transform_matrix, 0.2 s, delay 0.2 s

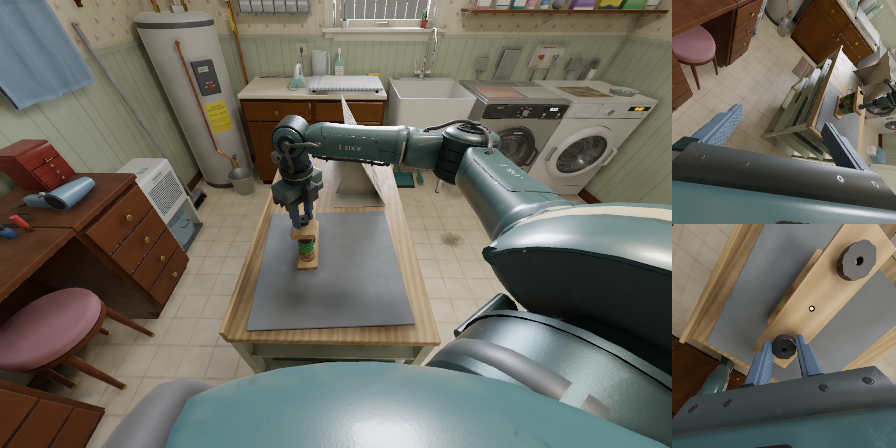R 505 -205 173, 1 0 -100, 33 -95 0, 31. L 354 414 346, 65 -41 -64, -23 -91 35, 110. Base. Head -32 44. Camera 98 -44 573, 61 -38 -70, -54 -84 0
right matrix: 0.945 0.327 0.005 0.505 0.327 -0.945 -0.001 -0.205 0.004 0.003 -1.000 0.173; gripper: 0.031
left matrix: 0.726 -0.228 0.649 0.354 0.080 -0.909 -0.409 0.414 0.683 0.349 -0.641 0.346; gripper: 0.110
base: 0.000 0.000 0.000
head: -0.566 0.771

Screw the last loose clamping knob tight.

right matrix: 0.848 -0.530 0.011 0.504 -0.530 -0.848 0.001 -0.205 0.009 -0.007 -1.000 0.173; gripper: 0.026
left matrix: 0.726 -0.228 0.649 0.355 0.080 -0.909 -0.409 0.413 0.683 0.349 -0.641 0.347
head: -0.565 0.771
